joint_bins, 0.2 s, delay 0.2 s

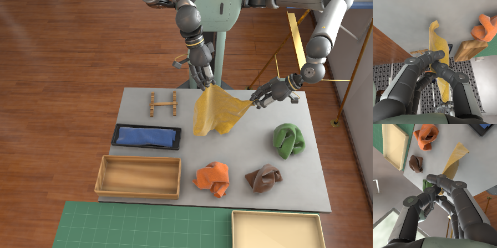R joints 138 16 -114 84 -59 33 -49, 620 0 1126, 33 28 -90, -72 -54 -43, 0, tips 0 4 142, 23 -6 143, 0 16 150, -23 -3 143. L joints 121 50 -119 87 -50 51 -48, 597 195 996, 0 -68 -73, 97 -17 15, 0, tips 0 2 143, 23 8 142, 0 -11 150, -23 7 143. Torso joints 607. Base. Camera 1269 -16 1870, -54 -6 -84, -5 100 -4

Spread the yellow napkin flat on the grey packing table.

121 134 131 130 125 123 149 1 128 128 128 128 128 128 128 128 128 128 128 128 140 123 129 132 118 111 137 0 128 128 128 128 128 128 128 128 128 128 128 128 128 128 128 128
